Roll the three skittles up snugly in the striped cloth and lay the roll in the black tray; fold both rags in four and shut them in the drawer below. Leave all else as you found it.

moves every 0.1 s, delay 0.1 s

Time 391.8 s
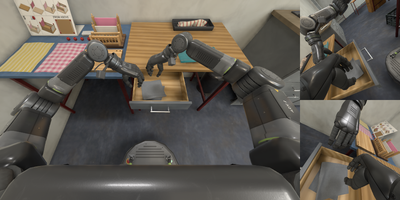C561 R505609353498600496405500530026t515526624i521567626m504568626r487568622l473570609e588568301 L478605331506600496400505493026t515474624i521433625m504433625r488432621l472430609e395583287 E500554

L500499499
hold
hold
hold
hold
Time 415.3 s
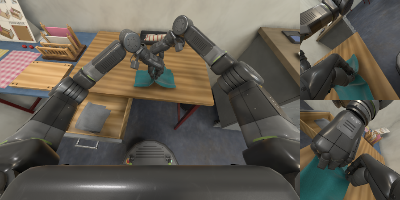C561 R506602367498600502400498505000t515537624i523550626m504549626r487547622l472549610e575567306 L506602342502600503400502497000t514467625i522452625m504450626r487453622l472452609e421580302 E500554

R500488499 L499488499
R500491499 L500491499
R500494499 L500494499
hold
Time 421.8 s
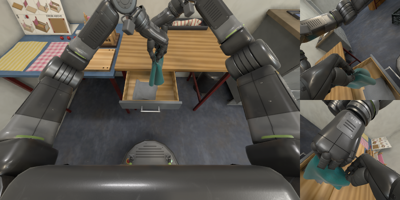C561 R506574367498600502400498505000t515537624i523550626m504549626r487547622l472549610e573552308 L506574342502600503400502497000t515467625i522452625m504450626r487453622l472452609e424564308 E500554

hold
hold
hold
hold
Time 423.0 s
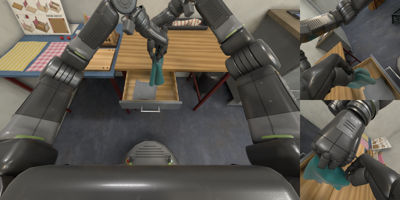C561 R506574367498600502400498505000t515537624i523550626m504549626r487547622l472549610e573552308 L506574342502600503400502497000t514467625i522452625m504450626r487453622l472452609e424564308 E500554

hold
hold
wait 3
R501499498 L500499498
R504500497 L504500497
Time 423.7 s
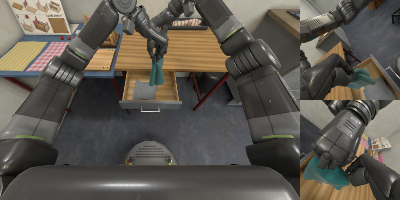C561 R506574367498600502400498505000t515537624i523550626m504549626r487547622l472549610e573552308 L506574342502600503400502497000t514467625i522452625m504450626r487453622l472452609e424564308 E500554

R509502494 L509502495
R515505492 L516505492
R520508490 L520508489
R522510489 L522510488
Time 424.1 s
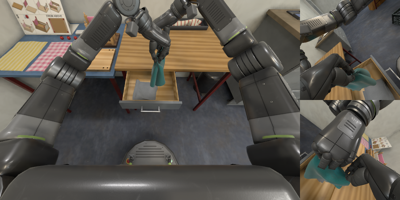C561 R509575365498600502400498505000t515537624i523550626m504549626r487547622l472549610e577553307 L509575340501600502400502497000t514467625i522452625m504450626r487453622l472452609e426564308 E500554

R522513489 L522513489
R520514490 L520515490
R517517492 L517517492
R514519494 L514518494
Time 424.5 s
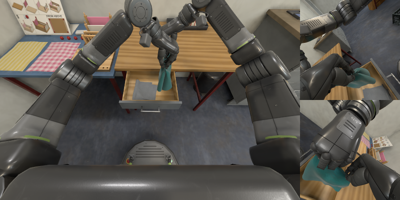C561 R518580362498600503400498506000t515537624i523550626m504549626r487547622l472549610e585558304 L517580337501600503400501497000t514467625i522452625m504450626r487453622l472452609e430567308 E500554

R512521495 L512521495
R510524496 L510524496
R509526496 L509526496
R509526496e509511493 L509526496
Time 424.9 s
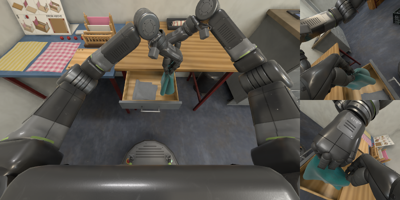C561 R523588360498600503400498506000t515537624i523550626m504549626r487547622l472549610e590563301 L523588335501600502400501497000t514467625i522452625m504450626r487453622l472452609e433572307 E500554

R510525497 L510525497
R512523498 L512524498
R514522499 L513522499
R516517499 L515518499
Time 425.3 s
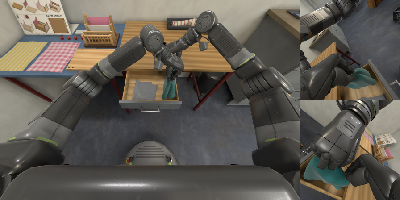C561 R527598359498600502400498505000t515537624i523550626m504549626r487547622l472549610e593568298 L527598334501600502400501497000t514467625i522452625m504450626r487453622l472452609e435577306 E500554

R516512499 L516512499
R513506499 L513506499
R509503499 L509503499
R504501499 L504501499
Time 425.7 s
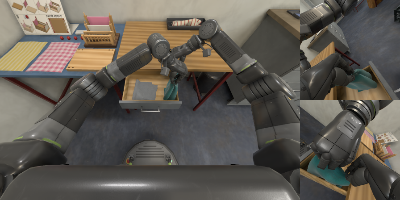C561 R533604359498600502400498505000t515537624i523550626m504549626r487547622l472549610e596570295 L533604334501600502400501497000t515467625i522452625m504450626r487453622l472452609e440579305 E500554

hold
hold
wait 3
L498498499
R498498499
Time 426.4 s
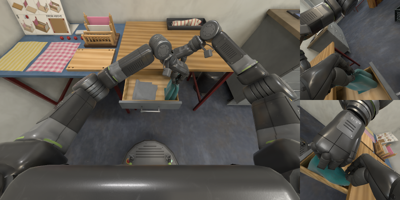C561 R534605359498600502400498505000t515537624i523550626m504549626r487547622l472549610e597571295 L534605334501600503400502497000t515467625i522452625m504450626r487453622l472452609e441579305 E500554

hold
hold
hold
R499496499501500499500 L499499499501500499500
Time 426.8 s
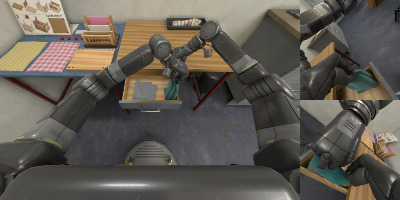C561 R534604359498600502400498505000t515537624i523550626m504549626r487547622l472549610e597571295 L534604334501600502400502497000t515467625i522452625m504450626r487453622l472452609e441579305 E500554

R499493499502500497500 L498499499502500497500
R498490499504500495500 L498499498503500495500
R497489498505500494500 L497499498504500494500
R497490497505501492500 L497499498505501493500
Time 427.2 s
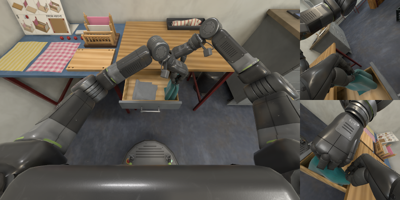C561 R534602359502600506400502505000t515537624i523550626m504549626r487547622l472549610e597569295 L534605334506600505400506497000t515467625i522452625m504450626r487453622l472452609e439581304 E500554

R496492497505501492500 L496499498505501493500
R495496497505500491500 L496499498505500492500
R492499498504500491500 L494500499504500492500
R486504498503499491500 L490504499503500491500
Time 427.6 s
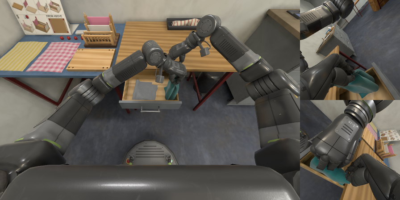C561 R533600359513598512401513506000t515537624i523550626m504549626r487547622l472549610e597567296 L533604334515598512401516498000t515467625i522452625m504450626r487453622l472452609e435585302 E500554

R480507499502499491500 L485508499502499491500
R474508499501498493500 L480509499501498492500
R472507499500497495500 L477507499500498494500e474510488
R472508499499497496500e477498512 L475506499499498496500
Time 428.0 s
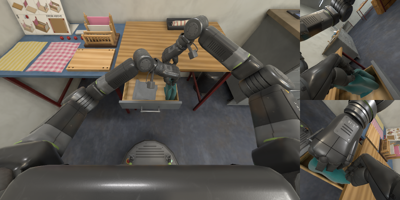C561 R526603359523596514403523505000t515537624i523550626m504549626r487547622l472549610e592566299 L528607334526596514404526497000t515466625i522452625m504450626r487453622l472452609e427591298 E500554

R473509499499498497500e477498511 L474507499499498497500
R473510500499498498500 L474509499499498497500
R473512500499498498500 L475510500499498498500
R475514500499498498500 L477511499498498498500
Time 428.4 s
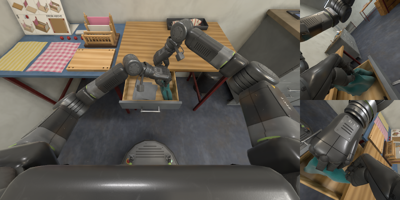C561 R516607359526596513404526502000t515537624i523550626m504549626r487547622l472549610e583565303 L518611334530594514405531495000t514466625i522452625m504450626r487453622l472452609e417594293 E500554

R476515500499498498500 L477513500498498498500
R477515500499498498500 L477513500499498498500
R477516499499498498500 L478514500499498498500
R478517499499499499500 L479515499498498498500
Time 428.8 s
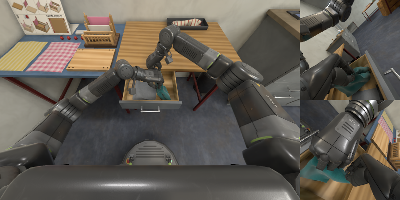C561 R507613359529595512404529499000t515537624i523550626m504549626r487547622l472549610e574567306 L510616334532594513406533491000t514466625i522452625m504450626r487453622l472452609e410596287 E500554

R479518499498499499500 L480516499
R480519500498498498500 L480517499498499499500
R480519500 L481517499498499498500
R481520499499499499500 L481518500498498498500
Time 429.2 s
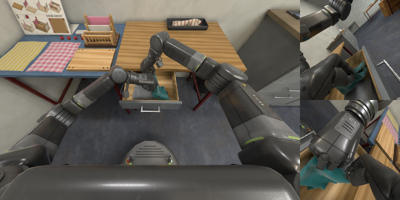C561 R499621360531595510405532496000t515537624i523550626m504549626r487547622l472549610e565570307 L502622334534594511407535489000t514466625i522452625m504450626r487453622l472452609e405599282 E500554

R482520499498499499500 L482518499498498499500
R483522499 L483518500498499500500
R484521500498499500500 L484518499497499500500
R486520500498499500500 L486517500
